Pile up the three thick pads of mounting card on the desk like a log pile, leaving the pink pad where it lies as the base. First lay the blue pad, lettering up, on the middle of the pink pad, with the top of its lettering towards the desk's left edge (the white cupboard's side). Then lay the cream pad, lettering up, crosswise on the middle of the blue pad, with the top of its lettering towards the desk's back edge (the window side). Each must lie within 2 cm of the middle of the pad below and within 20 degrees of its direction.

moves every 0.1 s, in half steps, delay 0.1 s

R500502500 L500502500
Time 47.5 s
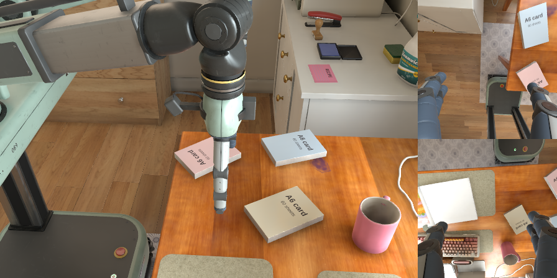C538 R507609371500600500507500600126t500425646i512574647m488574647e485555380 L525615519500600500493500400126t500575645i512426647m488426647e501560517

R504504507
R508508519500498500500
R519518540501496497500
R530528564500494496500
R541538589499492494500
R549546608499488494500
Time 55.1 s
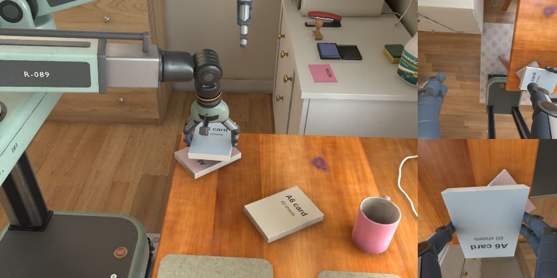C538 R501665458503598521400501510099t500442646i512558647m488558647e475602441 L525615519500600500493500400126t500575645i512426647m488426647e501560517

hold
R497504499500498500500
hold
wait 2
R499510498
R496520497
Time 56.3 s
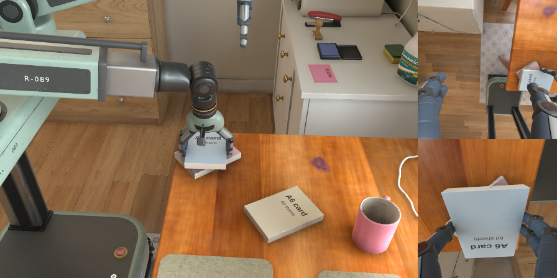C538 R499671457502598521400500507099t500442646i512558647m488558647e474607440 L525615519500600500493500400126t500575645i512426647m488426647e501560517

Rt500499500i500501500m500501500
Rt500497500i500503500m500503500
Rt500496500i500505500m500505500
Rt500487500i500510501m500511501
Rt500489500i500512500m500513499
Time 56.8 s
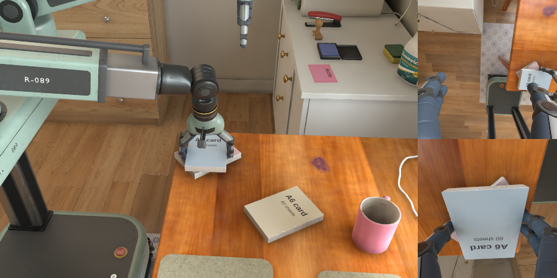C538 R499672457501598520400500507108t500437646i512562647m488563647e474608441 L525615519500600500493500400126t500575645i512426647m488426647e501560517

Ri500513498m500509499
Rt500496499i500505499
hold
hold
Ri500499500
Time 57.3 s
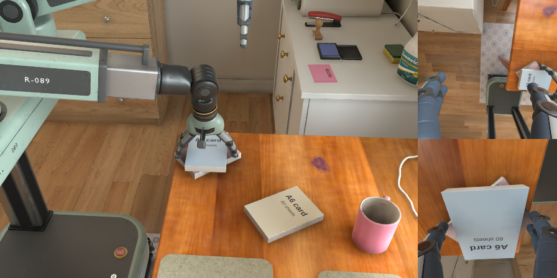C538 R499672457501598520400500507126t500426645i512575646m488574647e474608441 L525615519500600500493500400126t500575645i512426647m488426647e501560517

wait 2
R500490500
R502476499500502500500
R505456493500504500500
R514442483498510501500
R536442460496526500500
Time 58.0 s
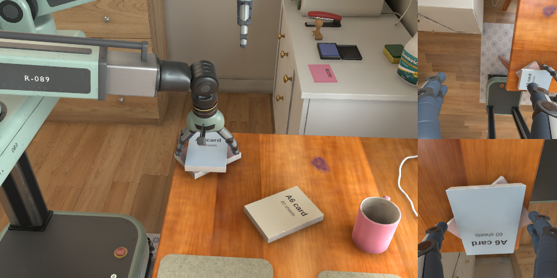C538 R499669457501598520400500507126t500425645i512574646m488574647e474605440 L525615519500600500493500400126t500575645i512426647m488426647e501560517

R559450437492542502500
R578466417490554503500
R585478409488558504500
R589488404488560504500
R591494403488562504500
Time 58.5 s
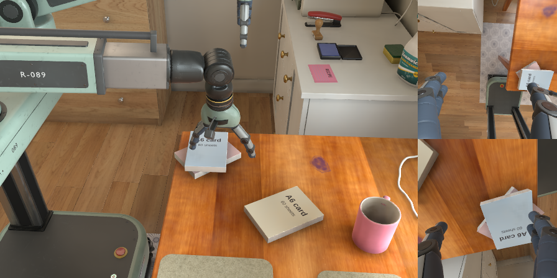C538 R512659443505599514408499538126t500425645i512574646m488574647e486597431 L525615519500600500493500400126t500575645i512426647m488426647e501560517

R591500403489562506500
R590502402488562507500
R590508402489562508500
R589512404490562507500
R581520414493556508500
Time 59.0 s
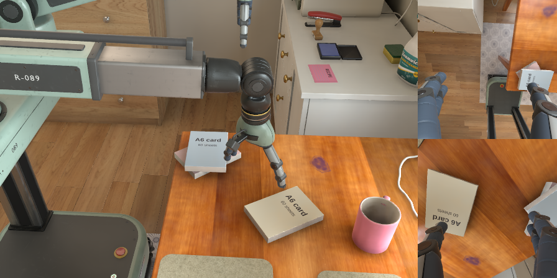C538 R531659423504600504433500574126t500425645i512574646m488574647e506597420 L525615519500600500493500400126t500575645i512426647m488426647e501560517

R569526426495548507500
R549528447496534505500
R531528465496522502500
R516522483
hold
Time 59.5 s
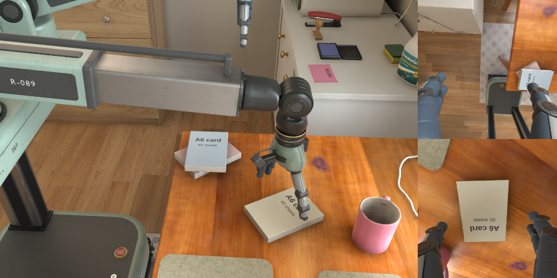C538 R542663411500600500455500589126t500425645i512574646m488574647e517600412 L525615519500600500493500400126t500575645i512426647m488426647e501560517

hold
hold
hold
R499514503t500505500i500495500m500494500
R499526503t500506500m500490500
R501542502t500505500i500495500m500496500
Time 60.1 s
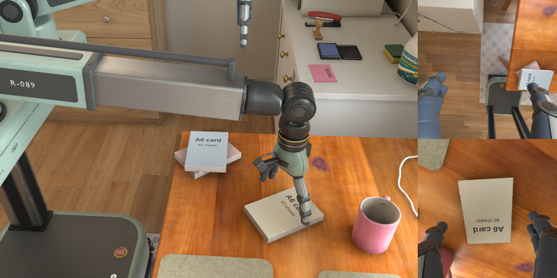C538 R543666410500600500457500590125t500428645i512571647m488570647e518603412 L525615519500600500493500400126t500575645i512426647m488426647e501560517

R501552502501500502500t500504500i500495500m500496499
R500552500t500503500i500495500
R500546500t500503500
R500534500t500505502i500495501m500496501
R500526500t500501500i500500499m500500501
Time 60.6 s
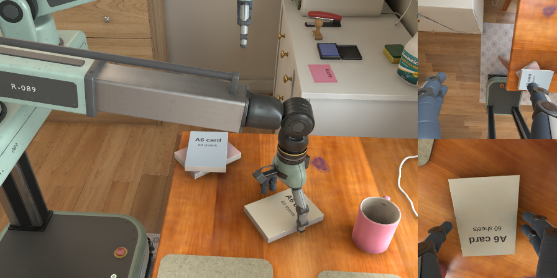C538 R543674410499600500457499590113t500434645i512564647m488564646e519610412 L525615519500600500493500400126t500575645i512426647m488426647e501560517

Ri500501500m500501500
hold
Ri500501500
Rt500505500i500495500m500496500
Ri500495500m500495500
Ri500495500m500495500
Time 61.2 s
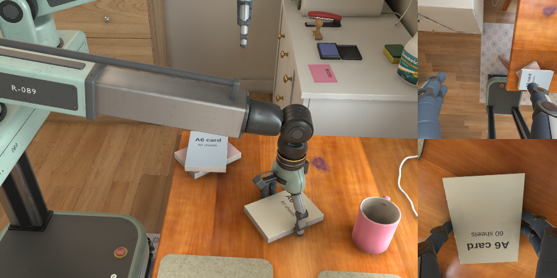C538 R543677410499600500457499590107t500437646i512562647m488562647e519612412 L525615519500600500493500400126t500575645i512426647m488426647e501560517

Rt500498500i500495500m500495500
Ri500495500m500495500
Rt500503501i500497501m500497501
Rt500516502i500489502m500489502
Rt500529501i500481501m500481501
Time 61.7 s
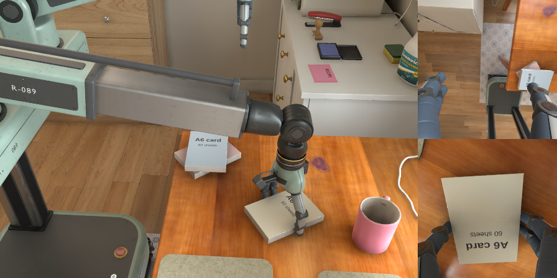C538 R543677410499600500457500590102t500437646i512557647m488557647e519612412 L525615519500600500493500400126t500575645i512426647m488426647e501560517

Rt500531500i500477500m500477500
Rt500531499i500476500m500476500
Ri500475500m500475500
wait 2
R500490500
R498476501
R495450507499502498500
R486430517499504498500
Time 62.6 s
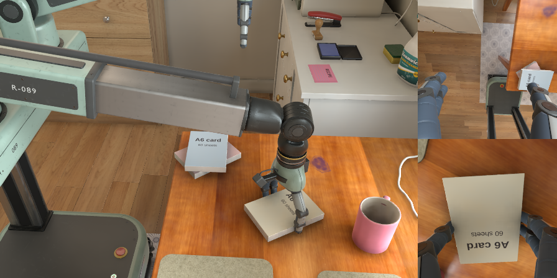C538 R543674410500600500457500590099t500440646i512556647m488556647e518609412 L525615519500600500493500400126t500575645i512426647m488426647e501560517

R466418539500510500500
R447418562500518500500
R429432583500524500500
R417450595500528500500
R412470602500530500500
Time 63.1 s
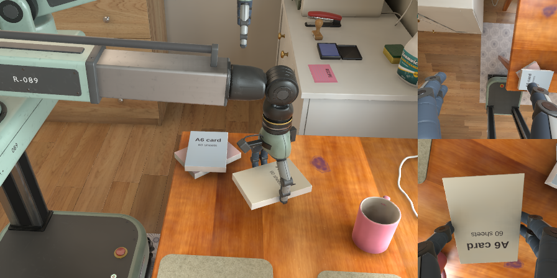C538 R534660421500600500466500594099t500440646i512556647m488556647e511598419 L525615519500600500493500400126t500575645i512426647m488426647e501560517

R407484606501530502500
R407494606501530502500
R407500606501530502500
R407504606500532500500
R409508606500532500500
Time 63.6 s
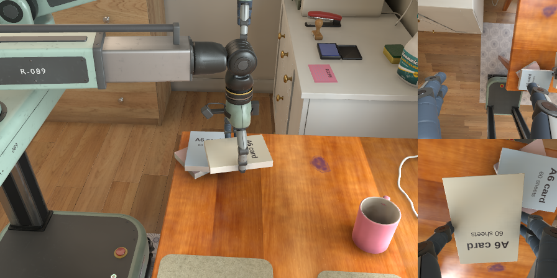C538 R514657444500600500489500599099t500440646i512556647m488556647e489595441 L525615519500600500493500400126t500575645i512426647m488426647e501560517

R414514598500528500500
R426518585501524502500
R445522562501518502500
R464522540501512502500
R482518521
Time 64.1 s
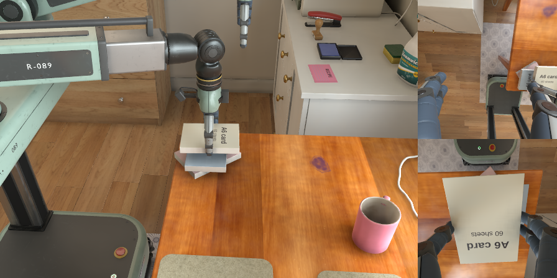C538 R500660460500600500506500600099t500440646i512556647m488556647e476597453 L525615519500600500493500400126t500575645i512426647m488426647e501560517

R491510509
hold
R498502501
hold
hold
R500510500
